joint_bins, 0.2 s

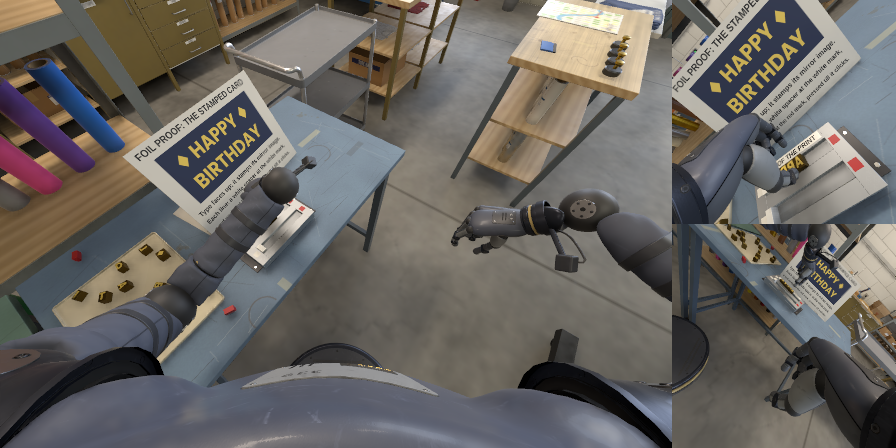R joints 3 71 -19 112 99 -56 -55, 400 -301 133, 1 5 -100, 34 94 5, 21, tips 15 22 125, 15 72 126, 7 43 74, -10 40 66, -21 39 59. L joints 24 18 -37 101 -12 -106 79, 530 202 94, 3 4 -100, -63 -78 -5, 22, tips 15 -21 125, 15 -72 125, 7 -44 74, -10 -41 65, -22 -39 59. Torso joints 830. Base. Camera 119 2 676, 52 2 -85, 3 -100 0

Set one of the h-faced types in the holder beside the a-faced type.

128 128 128 128 128 128 128 56 128 128 128 128 128 128 128 128 128 128 128 128 128 128 128 132 138 121 142 146 146 100 58 128 128 128 128 128 128 128 128 128 128 129 129 128 128 128 128 128 128 128
